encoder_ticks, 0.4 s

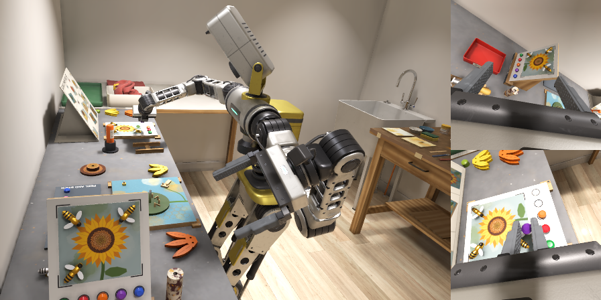R joints 70 76 -86 98 36 -94 -67, 412 -576 88, 6 -76 -64, -100 -7 -1, 18. L joints -8 65 80 90 -94 103 1, 300 618 352, 85 -10 -51, 14 -90 41, 110. Torso joints 432. Base. Camera 467 1085 660, -27 -88 -39, -96 25 12
2845,2916,1071,3167,2461,977,1288,18,1954,2789,2960,3071,976,3220,2061,110,432,0,0,2048

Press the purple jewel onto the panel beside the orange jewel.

2809,2908,1082,2971,2492,1038,1287,0,1954,2789,2960,3071,976,3220,2061,110,432,0,0,2048
